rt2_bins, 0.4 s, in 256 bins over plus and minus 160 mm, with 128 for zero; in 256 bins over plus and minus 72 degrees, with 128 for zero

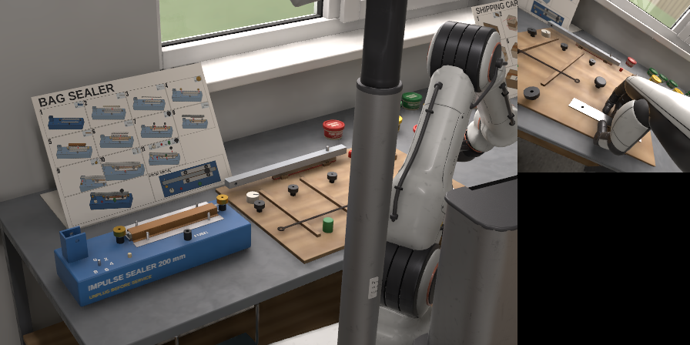R 482 -370 7, 1 15 -99, 99 11 3, 7, tips 24 45 154, 25 85 156, 9 62 105, -14 57 93, -30 55 84. Base. Camera -729 631 887, 80 -39 -47, -43 -90 1

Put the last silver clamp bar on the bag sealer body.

0 128 128 136 128 128 128 255 128 129 127 128 127 128 128 128 125 128 128 125 128 129 125 128 128 128
